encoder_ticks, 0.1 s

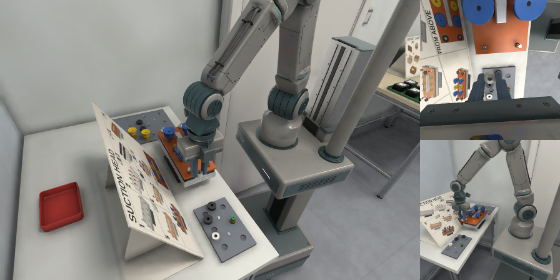R joints -29 15 -7 121 2 44 102, 431 160 137, 0 -1 -100, -99 -17 0, 20. Torso joints 526. Base. Camera 586 591 621, -30 -72 -63, -94 33 7
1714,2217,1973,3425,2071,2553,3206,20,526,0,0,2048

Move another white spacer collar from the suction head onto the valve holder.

1647,2249,1995,3413,2069,2531,3295,0,526,0,0,2048
